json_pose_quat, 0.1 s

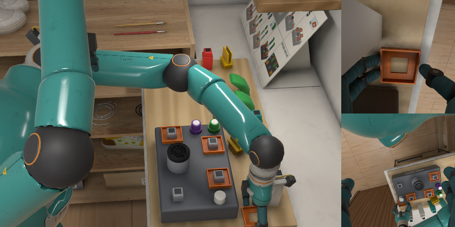R 216 44 400, 0 0 -100, 0 100 0, 126, tips 0 -75 146, 12 74 147, -12 74 147. L 604 51 29, 1 0 -100, 26 -97 0, 57, tips 0 40 145, 12 -34 146, -12 -34 146. Base. Camera 495 -622 1030, -10 70 -71, 99 14 0
{"right": {"position": [0.216, 0.044, 0.400], "rotation": [0.001, 0.000, 1.000, 0.001], "gripper": 0.126, "thumb": [0.000, -0.075, 0.146], "index": [0.012, 0.074, 0.147], "middle": [-0.012, 0.074, 0.147]}, "left": {"position": [0.604, 0.051, 0.029], "rotation": [0.001, -0.991, -0.131, -0.006], "gripper": 0.057, "thumb": [0.000, 0.040, 0.145], "index": [0.012, -0.034, 0.146], "middle": [-0.012, -0.034, 0.146]}, "base": [0.000, 0.000, 0.000]}

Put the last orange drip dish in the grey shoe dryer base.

{"right": {"position": [0.216, 0.044, 0.401]}, "left": {"gripper": 0.055, "thumb": [0.000, 0.042, 0.146], "index": [0.012, -0.040, 0.147], "middle": [-0.012, -0.040, 0.147]}}
